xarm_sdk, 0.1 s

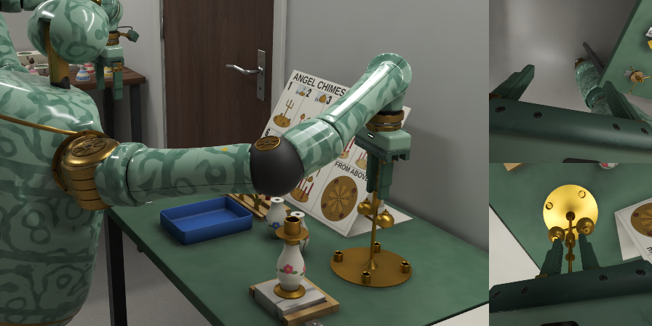R 591 -437 164, 0 0 -100, 19 98 0, 26. L 390 366 203, 0 0 -100, 0 -100 0, 110. Base. Camera -239 -1266 636, 51 79 -35, 84 -54 1
right.set_servo_cartesian([590.7, -437.1, 164.1, -179.8, 0.1, 169.1])
right.set_gripper_position(204)
left.set_servo_cartesian([389.6, 366.0, 202.6, -180.0, 0.0, 0.1])
left.set_gripper_position(850)
base.move(0.0, 0.0, 0.0)

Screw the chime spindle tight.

right.set_servo_cartesian([590.5, -437.8, 169.9, -179.8, 0.1, 168.8])
left.set_servo_cartesian([389.7, 366.1, 202.4, -180.0, 0.0, 0.0])
base.move(0.0, -0.1, 0.0)
